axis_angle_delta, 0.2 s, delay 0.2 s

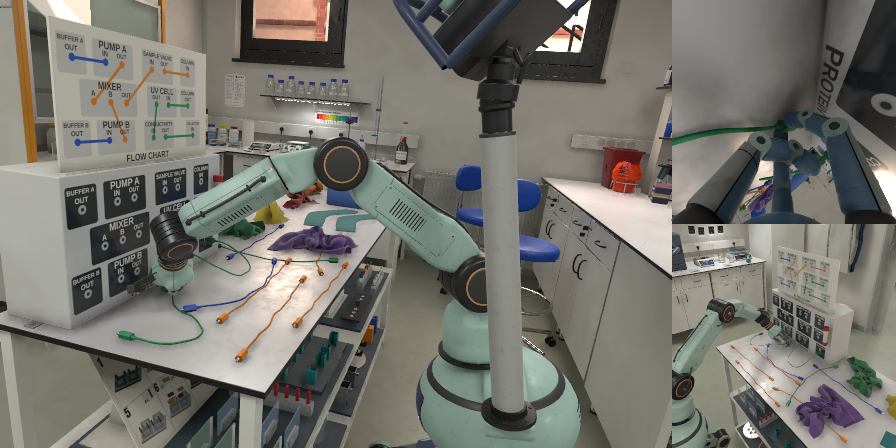R 636 105 10, 43 -53 -73, 47 -56 68, 19, tips 0 28 103, 11 2 143, -12 2 143. Base. Camera 10 928 455, 27 -93 -25, -95 -29 8

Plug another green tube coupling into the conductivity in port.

position: -0.1 0.1 0.9; rotation: -0.04 0.04 1.00 1.0; gripper: 1.5; thumb: 0.0 0.0 0.0; index: -2.0 -0.6 -1.2; middle: 2.0 -0.5 -1.2
base: 0.0 0.0 0.0
